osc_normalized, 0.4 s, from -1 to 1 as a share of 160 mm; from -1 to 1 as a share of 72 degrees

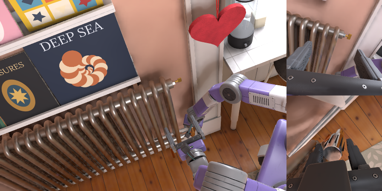R 536 -184 358, 19 -8 -98, -96 -22 -17, 54. L 462 28 870, 72 -69 -8, -68 -72 10, 94. Camera 178 442 1972, 37 -37 -85, -88 -44 -18

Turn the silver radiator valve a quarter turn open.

[-0.001, 0.000, -0.003, 0.000, 0.002, -0.001, 0.70, 0.000, 0.000, 0.000, 0.000, 0.000, 0.000, -1.00]
